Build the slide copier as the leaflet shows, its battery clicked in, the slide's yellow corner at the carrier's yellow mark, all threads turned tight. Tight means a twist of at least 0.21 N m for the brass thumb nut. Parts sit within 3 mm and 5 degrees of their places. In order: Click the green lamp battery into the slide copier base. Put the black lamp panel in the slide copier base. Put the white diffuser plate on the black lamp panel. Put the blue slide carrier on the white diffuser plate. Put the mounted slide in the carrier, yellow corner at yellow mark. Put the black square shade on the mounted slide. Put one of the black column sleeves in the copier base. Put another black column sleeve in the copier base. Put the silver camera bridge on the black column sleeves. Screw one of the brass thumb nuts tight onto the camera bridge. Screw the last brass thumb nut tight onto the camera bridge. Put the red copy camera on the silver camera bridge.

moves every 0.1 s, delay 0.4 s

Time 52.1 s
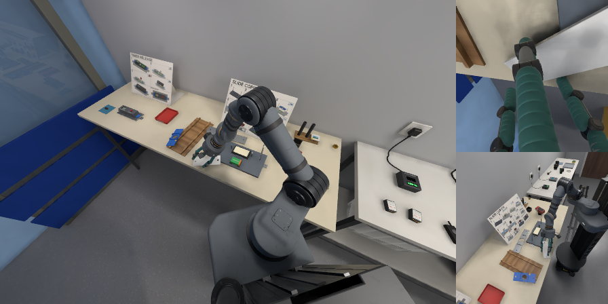C554 R460681373450586510586550508068e519567343 E487554

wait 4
R500491500
R501480500
R504467497500501500500
R509459492499504500500
R522465483498510501500
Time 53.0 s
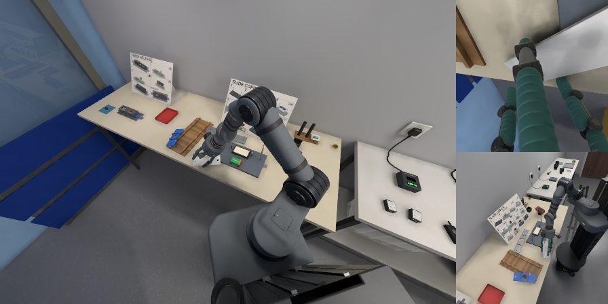C554 R460680373450586510586550508067e520566342 E487554

R536477478497515502500
R548488489496516503500
R553496507495515503500
R551502523496513503500
R548503532497511502500
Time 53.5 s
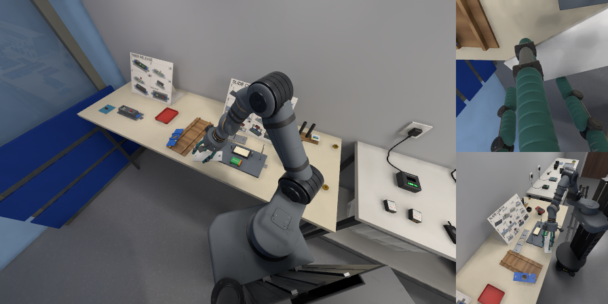C554 R467663368450585515586551498067e532551329 E487554

R547502535498509502500
R545502537498509502500
R540506534499508502500
R533510528499507501500
R522512518500505500500
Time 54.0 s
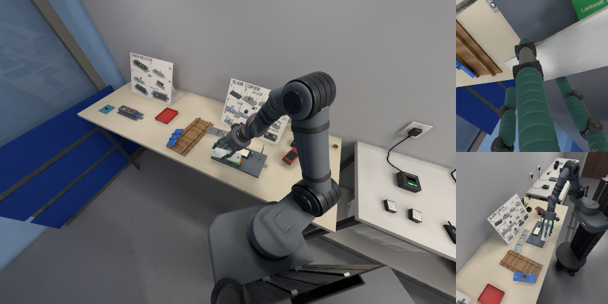C554 R495661377449583522579555474067e549551331 E487554

R510512509
R503508503
hold
R500499500
hold
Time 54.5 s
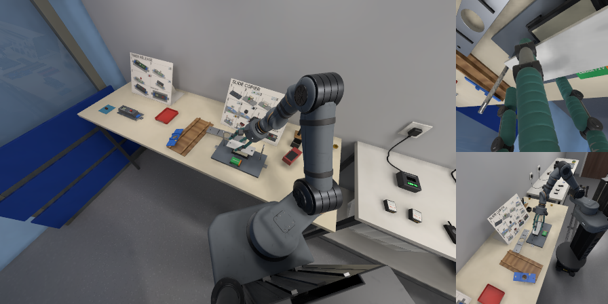C554 R512666391449582526574557463067e556556340 E487554

R500500500
hold
hold
hold
hold
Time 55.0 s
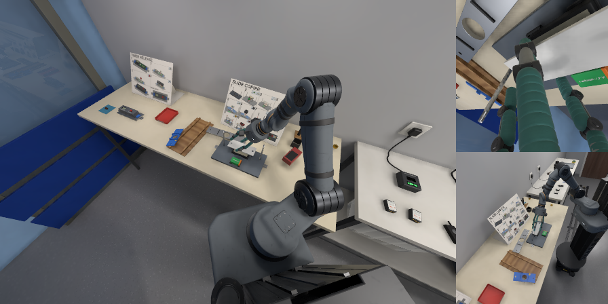C554 R513667391450582527574557464067e556556340 E487554

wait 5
R500502500499501500500
R500505500498501500500
R499506500
R500505500
R501505500
R500505500
R500505500
R500505500
